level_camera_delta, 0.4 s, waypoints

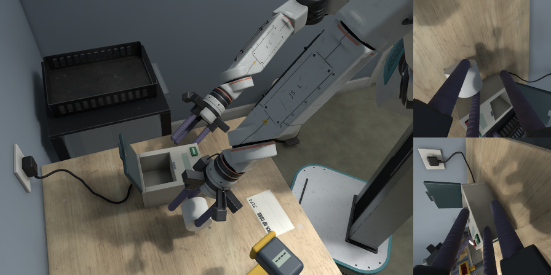R -39 739 607, -64 42 -64, -29 64 71, 49. L -10 715 389, -50 85 -13, -83 -52 -21, 67. Camera 1694, 4 76 65, 100 -5 0

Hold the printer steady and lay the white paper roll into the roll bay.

R501505500500500500499 L486438553497500512491
